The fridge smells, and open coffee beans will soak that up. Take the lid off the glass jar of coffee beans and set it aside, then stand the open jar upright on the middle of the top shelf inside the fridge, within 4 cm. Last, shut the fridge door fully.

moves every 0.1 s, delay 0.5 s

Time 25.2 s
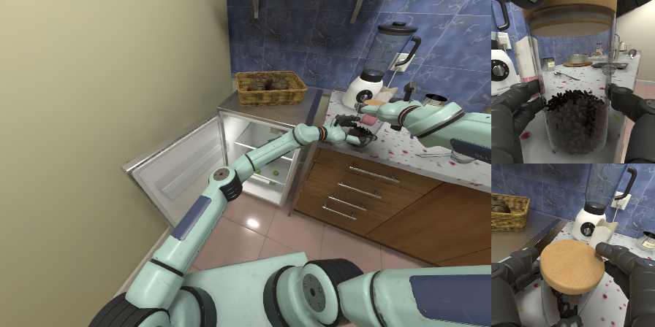C547 R627576390521531593598488482094t500434677i515540678m485560678e595530242 L626605392599500517517500401092t500560676i515445678m485445678e485619331

Rt500524498i500483496m500480499
Rt500526497i500484496m500478499
Rt500527497i500486497m500474498
Rt500526496m500471497
hold
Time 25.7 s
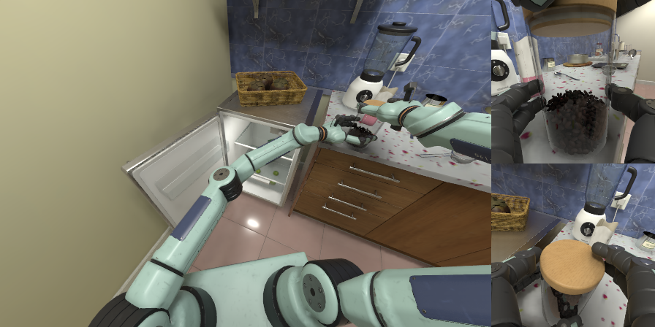C547 R627576390521531593598488482082t500442677i515535678m485558678e595530242 L626605392599500517517500401092t500560676i515446678m485445678e485619331

R501498499t500524496
R501497499
R501496500
R501494500
R501494499
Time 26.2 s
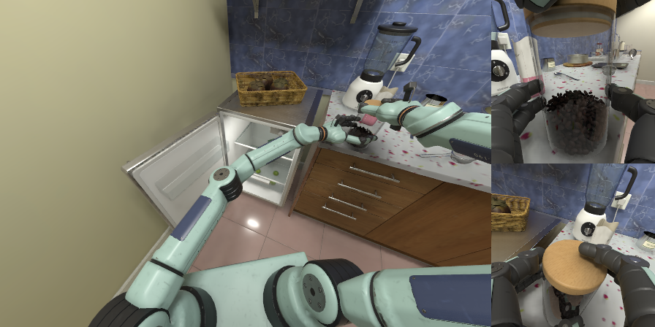C547 R627576390521531593598489482069t500447677i515516673m485560678e595530242 L627604392599500517517500401092t500560676i515446678m485446678e486619331

R500493499
R500493500
R501493500
R499493500t500522497m500467497
R500491500
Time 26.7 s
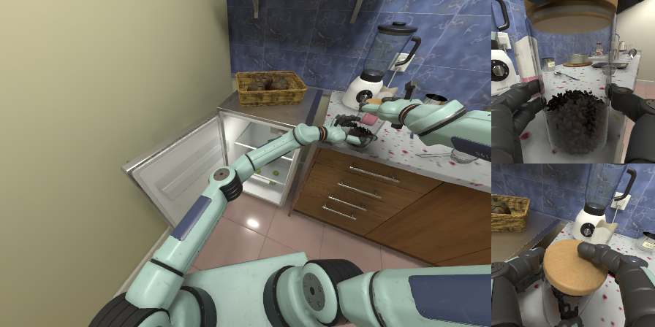C547 R627575390520531593598489482068t500448676i515515673m485561678e594529242 L627605392599500517517500401092t500560676i515446678m485446678e486619331

R499490500
R500491500
R500492500
R500495500
R500498500
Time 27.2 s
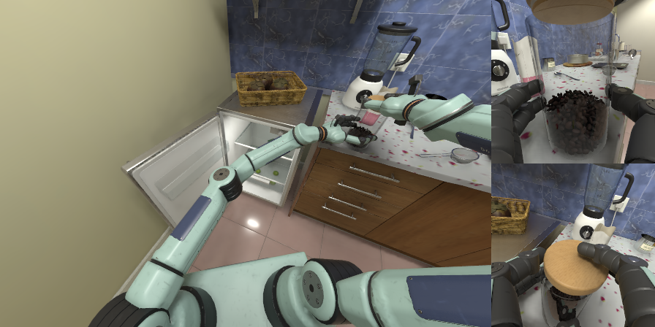C547 R627571390521531593598488482068t500448676i515515673m485562678e592528242 L626605392599500517517500401092t500560676i515446678m485446678e485619331

hold
hold
R505499499500498500500 Lt500480499i500517498m500517498
R511499498500496500500 L500499500t500493500i500506500m500506500
R515499498500496500500 Lt500501500i500499500m500499500
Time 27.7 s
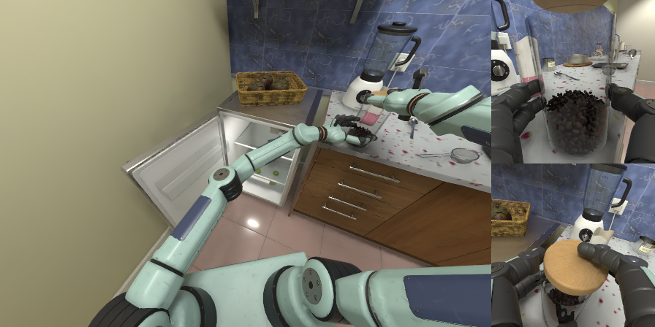C547 R627568390521531593598488482068t500448676i515515673m485562678e590528242 L626605392599500517517500401092t500560676i515446678m485446678e485619331

R514500498500495500500
R516500498500494500500 Li500499500m500499500
R519500497500494500500e522512497 Lt500500501m500499500
R521500497500494500500e519511499 L500499500t500502500i500497500m500497500
R521499497500493500500e519511501 Lt500506500i500492500m500492500
R525500497500492500500e522514502 Lt500510500i500489500m500489500
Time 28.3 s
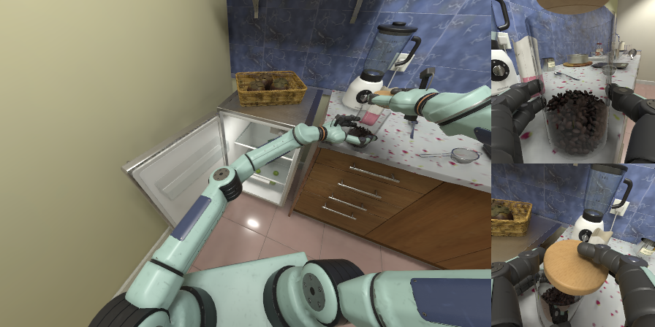C547 R631567389516531594598488487068t500448676i515515673m485562678e598532239 L626605392599500517517500401095t500562676i515444678m485444678e485619331

R529501496500491500500e525516504 Lt500510500i500488500m500488500
R530502496500490500500 Lt500510500i500489500m500489500
R531506496500490500500 L497499499t500505500i500492500m500492500
R532516495500491500500 L490499498t500502500
R531525496500492500500 L483498498
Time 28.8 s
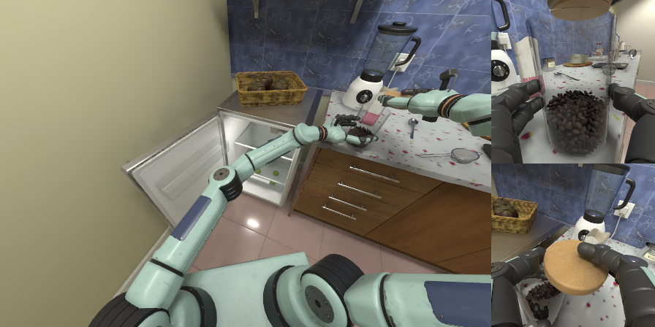C547 R642568388504531595599488499068t500448676i515515673m485562678e610538239 L626604392599500517517500401104t500566676i515439678m485439678e485618331

R525537497500495500500 L475498496
R517546498500498500500 L468498494
R512548498 L458497494
R510545498 L452497494501501501500
R508541498 L447496497502501503500
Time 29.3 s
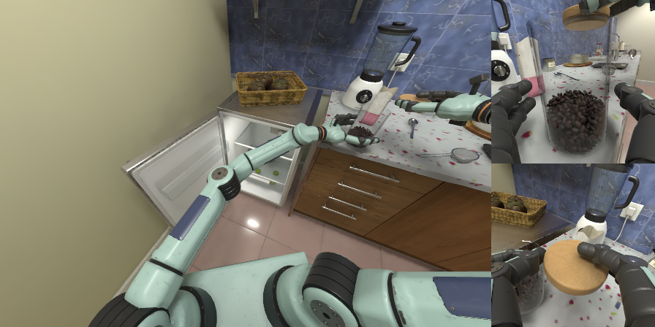C547 R657573386487531594598489517068t500448676i515515673m485562678e625550243 L624604392598500517517500402128t500576677i515426678m485426678e480618333

R507537498 L446495500503501505500
R506532499 L446495504504501507500
R505528499 L447495506505500508500e454483497
R502524499 L450495507505500508500e459484495
R501520499 L454495507504501507500
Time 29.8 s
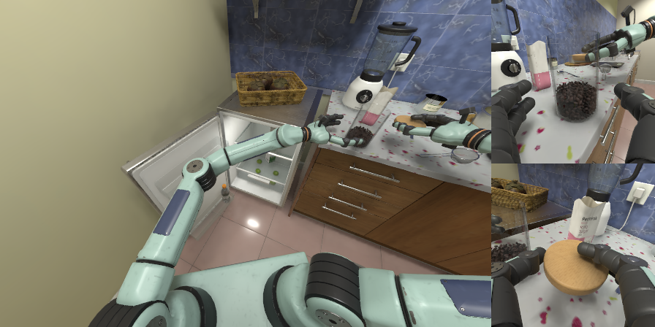C547 R666596385484531594597489521068t500448676i515515673m485562678e637565241 L603603389598500518518501402128t500576677i515426678m485426678e452613339

R500515500 L459495506504501506500
R500511500 L463496505504500506500
R499506500 L468497504503500505500
L473497503503500505500
L483499503
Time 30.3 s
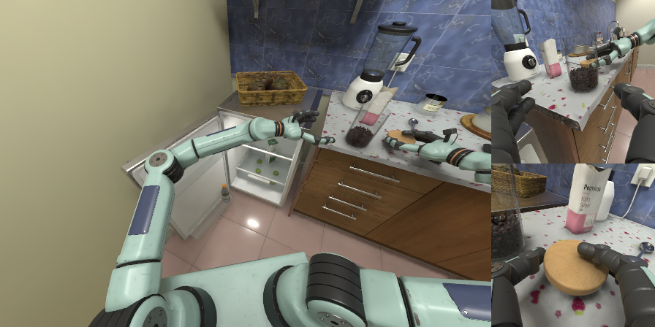C547 R668612385484531594597489520068t500448676i515515673m485562678e643575240 L576601391598511519518511402128t500576677i515426678m485426678e428604337

hold
hold
hold
hold
R500500500t500512499m500482500 L489497502502500503500t500494500i500502500m500502500
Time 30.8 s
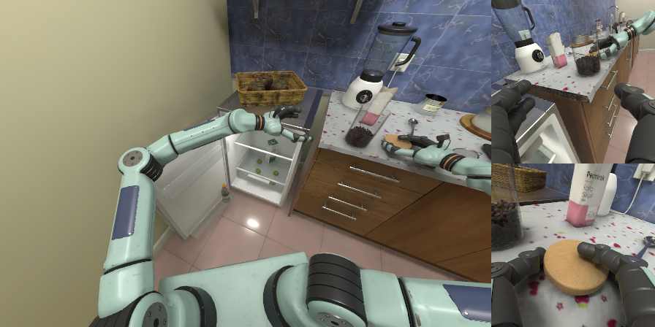C547 R668616385484531594597488520068t500448676i515515673m485562678e644576240 L559599394596519520517519403128t500576677i515426678m485426678e417599333

Rt500501500m500498500 L476494503504500506500t500491500i500506500m500506500
Rt500499500i500501500m500501500 L464491505505500508500t500488500i500509500m500509500
R501500500 L459490505506500510500t500491500i500511500m500511500e477481486
Rt500499500i500502500m500500501 L452488507508499512500t500502500i500501500m500501500e475478483
R500499500t500499500i500502500 L447487507509499513500t500495501i500506501m500506501
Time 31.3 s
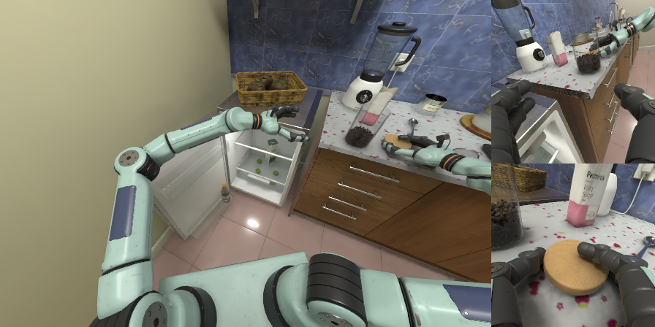C547 R668616385484531594597488520068t500448676i515515673m485562678e643576240 L557599394596520520516520403127t500575677i515426678m485426678e416598333

Rt500496500i500505500m500503500 L445487507508500514500t500505500i500501500m500501500
Rt500492500i500515503m500507500 L445487507508500514500t500500499i500503500m500503500
Rt500490500i500524504m500510500 L445487508509499514500t500498499i500502499m500503499
Rt500489500i500529504m500511500 L445487508509499514500t500492500i500504500m500504500e483479478
Rt500489500i500529502m500511500 L445489507508499514500t500482500i500512500m500512500
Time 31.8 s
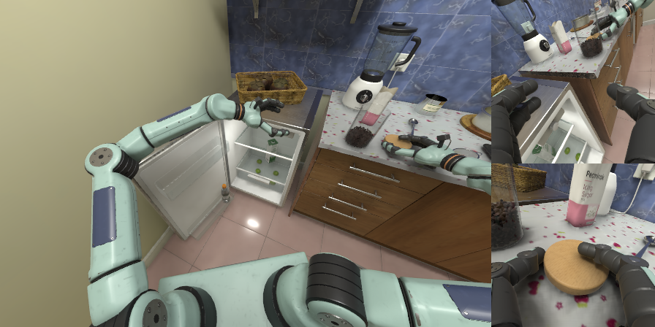C547 R668616385484531594597489520072t500446676i515517673m485565678e644576240 L534594397590535525513535407109t500566677i515435679m485435679e403587324

Rt500488501i500527501m500511500 L445491507508499514500t500499500i500501500m500500499
Rt500489500i500526500m500511500 L444492508509500514500i500498500m500498500
R500499500t500490500i500522500m500509500 L445495508509500514500
R500493500t500493500i500516500m500506500 L445498508509499514500m500497500e487489481
R499485499t500495500 L444501507509499514500
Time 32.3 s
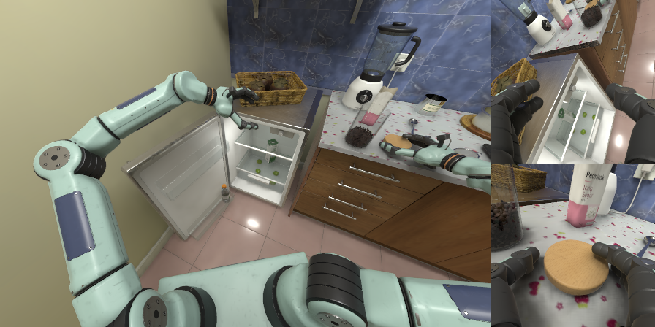C547 R668615385484531594597489520106t500433676i515547678m485577678e644576240 L504588401579552533503551414095t500558677i515442678m485442679e393575313

R496478496t500499500 L444504507509499514500
R491475492501502500500t500501500 L445506507508499514500
R482479483502505501500m500499500 L445508507509499514500
R472485474502507503500m500498500 L445510507509499513500e485498482
R465489468503508503500m500497500 L445512507509499513500e485501483
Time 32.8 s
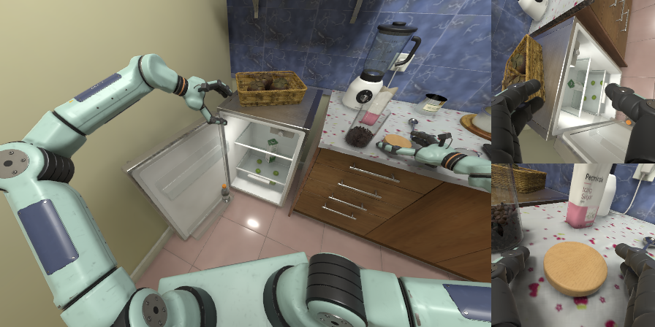C547 R668613385484531594597489520143t500419677i515577679m485591678e643574240 L474587405564563544489564424100t500562677i515440679m485440678e386568301

R461491468503509503500m500497500 L446512507508499513500e487500483
R459493473503509504500m500497500 L448511507508499514500e488499483
R458493480503508504500 L449511507508498513500
R460494489503508503500m500498500 L454511506508499512500
R463494495503507503500m500498500 L458510505507499511500
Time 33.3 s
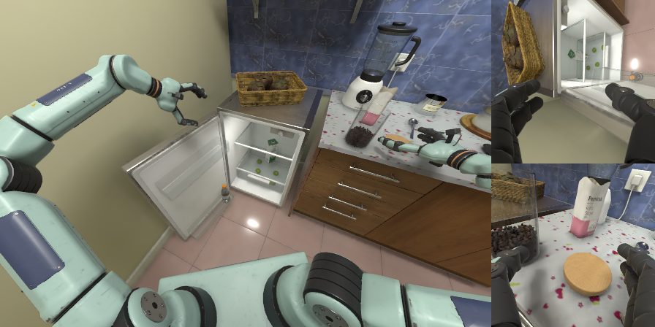C547 R657603375493528596599491510141t500420677i515578679m485588678e634567226 L444591409547569555474571434100t500562677i515440679m485439678e378565291

R466495500502506503500m500497500 L463508505506499509500
R471496502502506502500m500497500 L468507505505499508500
R475497504502505501500m500497500 L473506504504499507500e493504493
R480498504501503501500m500497500 L479505503504499506500
R488499503501502501500 L488503501
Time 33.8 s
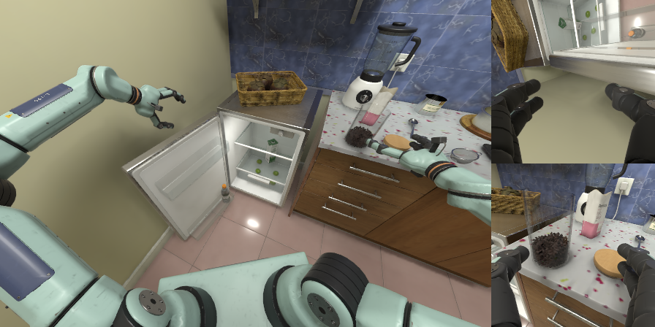C547 R637599365507523597600497494139t500420677i515578679m485584678e626567211 L418597413531569566459572444100t500562677i515440679m485439678e373566283

Rm500498500
hold
hold
hold
hold
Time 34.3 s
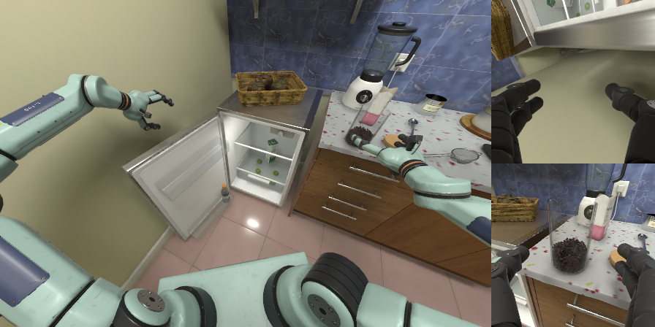C547 R625598367514521597599500485137t500420677i515578679m485579679e627567213 L405600414523567571451571449100t500562677i515440679m485439678e369567280

R501502511t500501500i500499500
R503503522t500504500i500496500m500497500
R504505530
R505505532
R504504531t500505501i500497500m500497500
R504503527t500499500i500500499m500501500 L500500501
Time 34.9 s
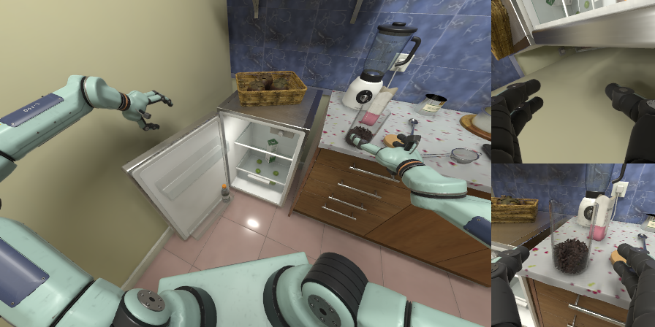C547 R625598367514520597599500485136t500420677i515578679m485578679e629567215 L405600414523567571451571449100t500562677i515440679m485439678e369567280

R503502522t500500501i500499500m500499500
R503501518t500508501i500493501m500493501
R502500510t500500499i500499500m500501499
R500500503i500502500m500501499
hold
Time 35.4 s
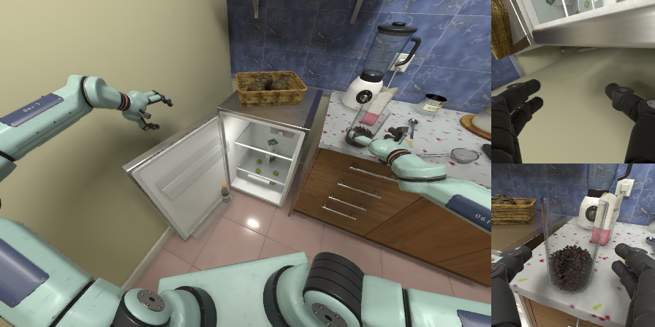C547 R627600383514520597599500486126t500425677i515574678m485575679e636567232 L405600414523567571451571449100t500562677i515440679m485439678e369567279

hold
hold
R500500501t500504500i500497500m500496500
R501500503t500508500i500494499m500493500
Rt500510500i500490499m500490500
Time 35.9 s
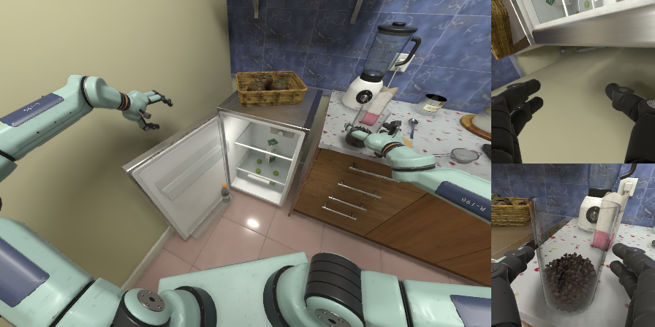C547 R628601389514520597599500485125t500426677i515573679m485574678e638567237 L405600414523567571451571449100t500562677i515440679m485439678e369567280

Rt500510500i500489500m500489500
Ri500489500m500488500
Rt500505500i500489500m500488500
Rt500502500i500488500m500488500
Rt500492500i500488500m500488500
Rt500501500i500498500m500497500
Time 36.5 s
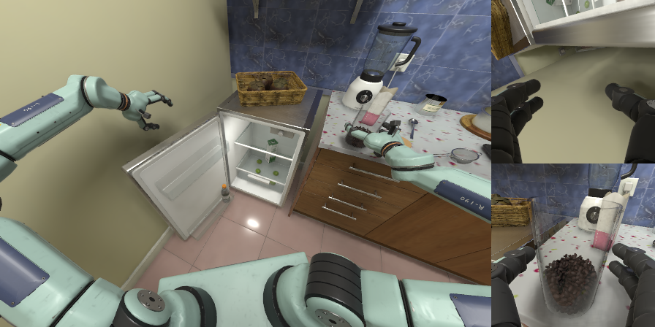C547 R628601390514520597599500485112t500433676i515567678m485567678e638567238 L405600414523567571451571449100t500562677i515440679m485439678e369567280

R499499500t500514501i500494500m500493500
R499494500t500528499i500490499m500490499
R500489500t500529499i500486499m500485499
R500482500t500530497i500479498m500478498e490487497
R500478500i500478498m500476498e487484496
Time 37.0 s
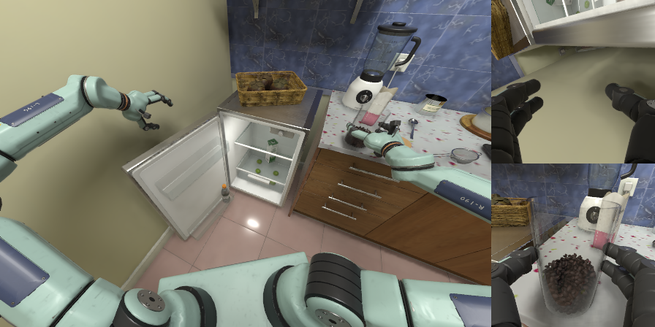C547 R628601390514520597599500485097t500433676i515552678m485552678e638567238 L405600414523567571451571449100t500562677i515440679m485439678e369567280

R499478500e486483496
R500481500e488485497
R500489500e493492498
Re498498499
hold
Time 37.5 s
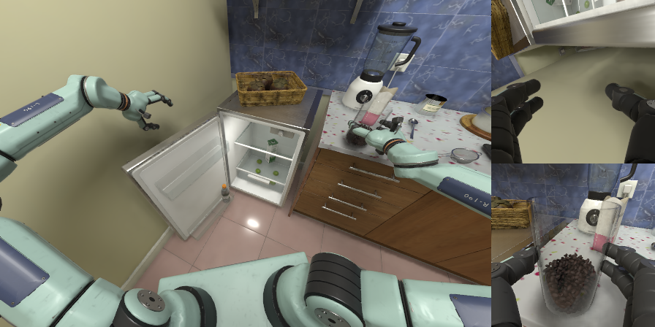C547 R628596390514521597599500485092t500439677i515553678m485554678e634562237 L405600414523567571451571449100t500562677i515440679m485439678e369567280

hold
R500499499
R494497500
R484493500500502500500
R472490501500504500500
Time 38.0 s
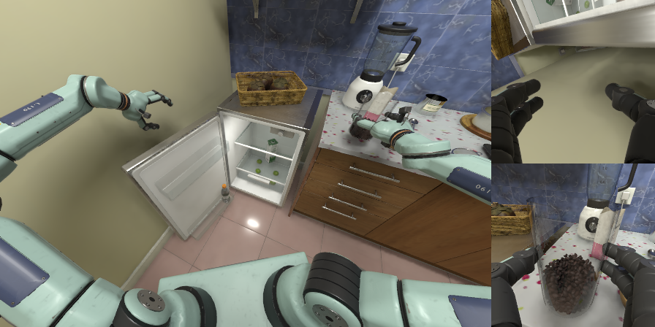C547 R628589390514521597599500485092t500439677i515553678m485554678e630558236 L405600414523567571451571449100t500562677i515440679m485439678e369567280

R463489501500504500500e484479512
R456490503500504500500e482478518
R450492505500505500500e479475524
R445497508500504500500e475473531
R445501510500503500500e471473535
R447506511e467473537
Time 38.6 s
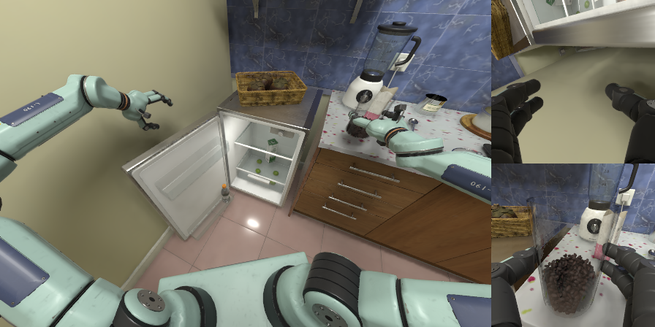C547 R620586390518521596598500482092t500439677i515553678m485554678e626551239 L405600414523567571451571449100t500562677i515440679m485439678e369567280

R447510513e461473539
R448513514e453473539
R449515514e447476538
R449516514e442480536
R449515514e439484534
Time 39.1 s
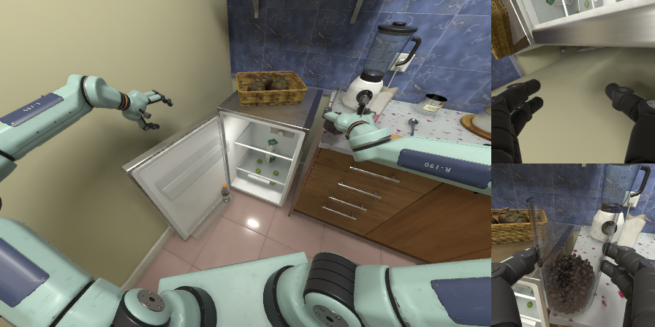C547 R593585393524521595597500475092t500439677i515553678m485554678e611537255 L405600414523567571451571449100t500562677i515440679m485439678e369567280

R450517514e438489532
R450517514
R453522513
R457525513
R459529513500500500500
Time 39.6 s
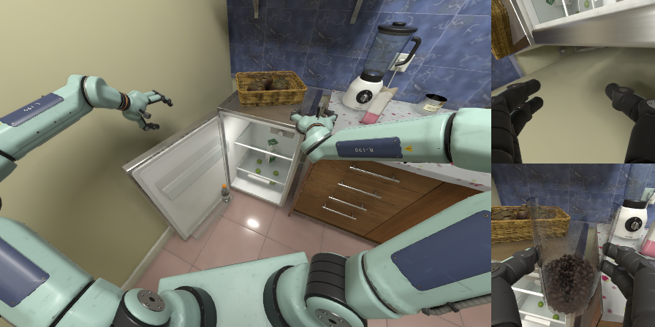C547 R566593401525521595597500475092t500439677i515553678m485554678e583526275 L405600414523567571451571449100t500562677i515440679m485439678e369567279

R461535512
R465539512500501500500
R470543511
R474546510
R479549509499501500500
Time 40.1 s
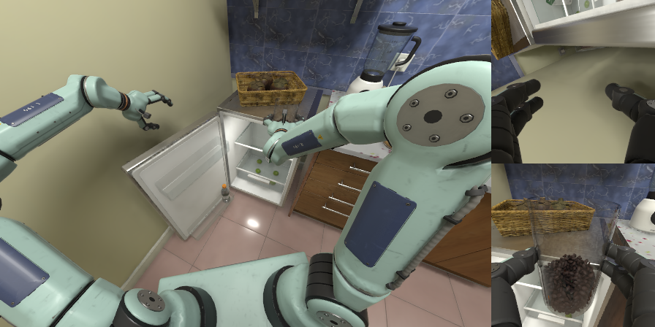C547 R541604408525521595597500475092t500439677i515553678m485554678e550526290 L405600414523567571451571449100t500562677i515440679m485439678e369567280

R482551508
R486552507
R489552506500500500500
R490550506500501500500
R490547506
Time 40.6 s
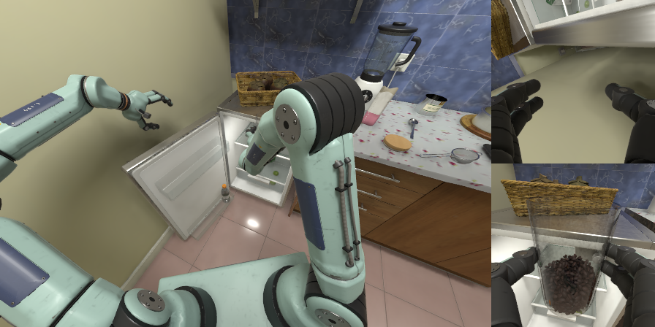C547 R525627414526520594596500473092t500439677i515553678m485554678e521539306 L405600414522567571451571449100t500562677i515440679m485439678e369567279

R491542505
R492538505500501500500
R493533504
R493529503
R495524503
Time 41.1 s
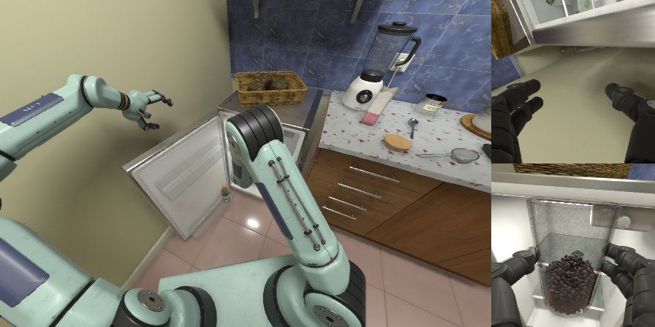C547 R518654418528521594596500471092t500439677i515553678m485554678e503560319 L405600414523567571451571449100t500562677i515440679m485439678e370567279

R497518502
R498508501
hold
hold
hold
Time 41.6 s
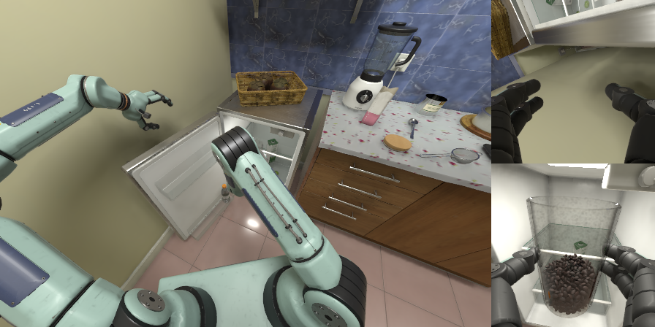C547 R514673420529520593595500470092t500439677i515553678m485554678e494577325 L405600414523567571451571449100t500562677i515440679m485439678e369567279

hold
hold
R500499500500501500500e504499503
Re514497510
Re523496516
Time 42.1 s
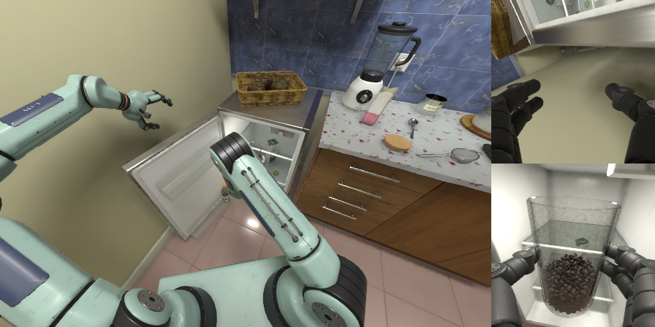C547 R513677421529521593596500470092t500439677i515553678m485554678e494578325 L405600414523567571451571449100t500562677i515440679m485439678e369567279

R501500500e526497518
Re527498518
Re527499517
Re527500516
R500499500e527501516
Re528503516
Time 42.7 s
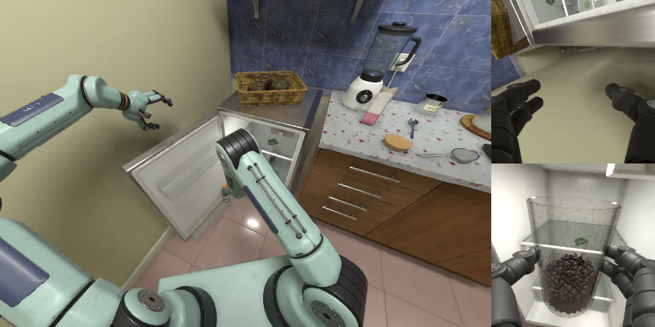C547 R513676421530521593595500469092t500439677i515553678m485554678e501577331 L405600414523567571451571449100t500562677i515440679m485439678e369567279

Re528504515
Re527506514
Re527507514
Re527508513
Re527510513
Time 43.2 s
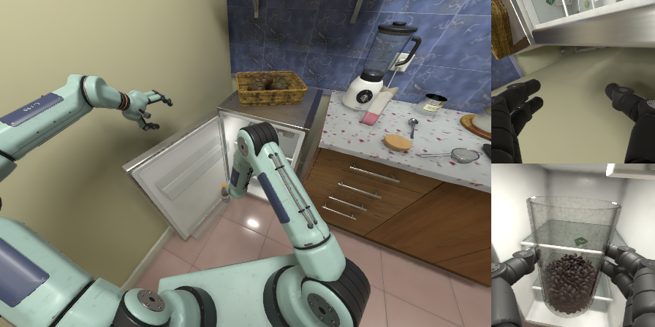C547 R513677420530521593595500469092t500439677i515553678m485554678e516578340 L405600414523567571451571449100t500562677i515440679m485439678e369567279

Re527511512
Re526512511
Re527514511
Re526515510
Re525515509
